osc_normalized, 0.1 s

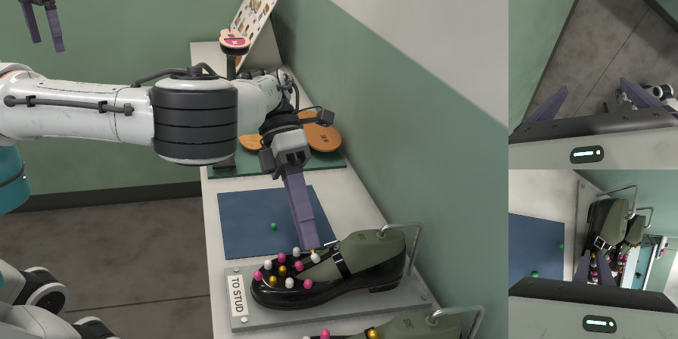R 340 -575 61, -37 -62 -70, -50 -50 71, 17. L 484 471 139, 0 0 -100, 0 -100 0, 128. Camera -98 -832 522, 64 54 -55, 65 -76 0

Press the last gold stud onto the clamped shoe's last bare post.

[0.002, 0.002, 0.000, 0.000, 0.000, 0.000, 0.61, 0.000, 0.002, 0.000, 0.000, 0.000, 0.000, -1.00]
